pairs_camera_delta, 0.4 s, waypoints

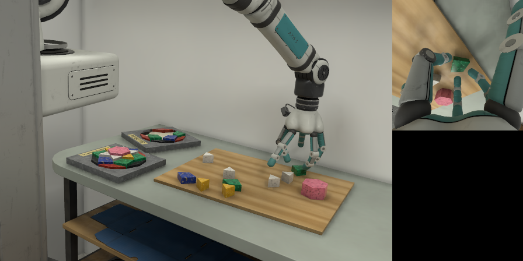R 286 84 1131, -6 96 27, 83 20 -52, 48, tips 0 -32 146, 113 -36 129, 19 26 146, -19 26 146, -112 -37 129. Base. Camera 416, 7 -96 -27

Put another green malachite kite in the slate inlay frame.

position x=-1 y=+14 z=+4 rotation rx=+0.1 ry=+0.0 rz=-0.1 grip=-11 thumb thumb_x=+0 thumb_y=+6 thumb_z=+0 index index_x=+0 index_y=+0 index_z=+1 middle middle_x=-4 middle_y=-6 middle_z=+0 ring ring_x=+4 ring_y=-5 ring_z=+0 little little_x=+0 little_y=+0 little_z=+0 | base forward=+0 left=+0 turn_left=+0.0
